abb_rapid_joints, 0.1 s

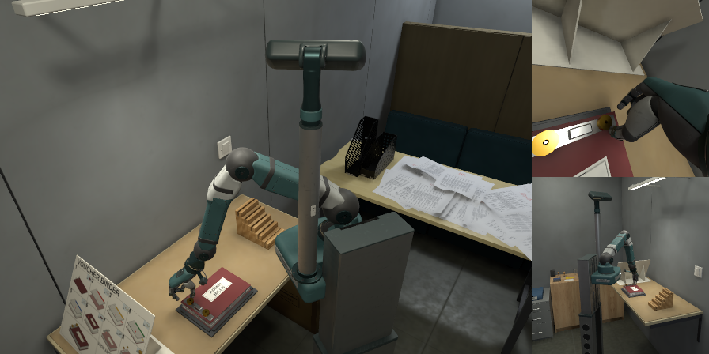R joints -71 54 108 -14 0, 224 518 74, -2 -7 -100, 33 94 -7, 22, tips 9 23 123, 15 75 125, 6 44 74. Torso joints 879. Base. Camera -771 536 1188, 79 -28 -54, -36 -93 -4
MoveAbsJ [-70.8,53.7,107.6,-14.4,-0.1], vmax, fine, tool0;
g_MoveTo 21.5;
Set_thumb [9.4,22.5,123.4];
Set_index [15.1,74.6,125.5];
Set_middle [6.1,43.5,73.9];
Set_torso [878.9];
Set_base [0.0,0.0,0.0];

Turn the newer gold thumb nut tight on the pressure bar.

MoveAbsJ [-72.9,51.8,110.0,-14.9,-0.3], vmax, fine, tool0;
g_MoveTo 28.7;
Set_thumb [11.9,15.2,124.5];
Set_index [15.1,74.3,125.5];
Set_middle [6.1,43.6,74.1];
Set_base [-0.1,0.0,0.0];
